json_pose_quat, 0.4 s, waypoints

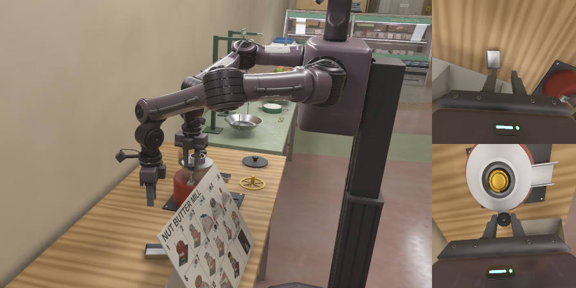R 495 72 189, -1 0 -100, -100 3 1, 28. L 541 318 174, 0 0 -100, 25 -97 0, 30. Base. Camera 98 1282 780, 23 -90 -37, -97 -26 3
{"right": {"position": [0.495, 0.072, 0.189], "rotation": [0.001, 0.696, -0.718, -0.003], "gripper": 0.028}, "left": {"position": [0.541, 0.318, 0.174], "rotation": [0.001, 0.992, 0.128, -0.001], "gripper": 0.030}, "base": [0.000, 0.000, 0.000]}

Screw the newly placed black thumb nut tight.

{"right": {"position": [0.494, 0.072, 0.188], "rotation": [0.001, 0.298, -0.954, -0.003], "gripper": 0.022}, "left": {"position": [0.542, 0.319, 0.174]}}
